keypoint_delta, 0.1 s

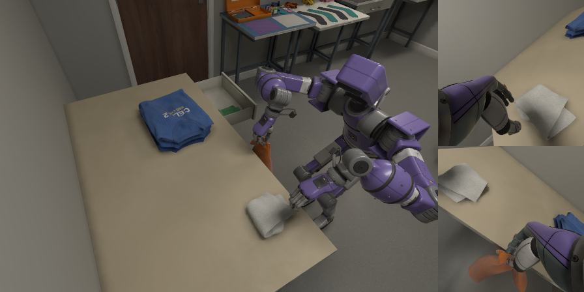R 225 813 801, 25 96 13, -84 28 -47, 3, tips 12 41 123, 22 57 125, 5 60 125, -12 54 122. L 292 750 451, -14 99 -4, 94 14 32, 43, tips 15 -18 124, 21 -76 126, 4 -76 126, -13 -76 122. Base. Camera 1697, 1 73 69, 100 -2 0

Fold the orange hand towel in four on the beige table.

R488518494496501498504499502t505516494i499489496m500493497r500500500 L500500500496499499504501501t500500500i500500500m500500500r500501500 B500500500
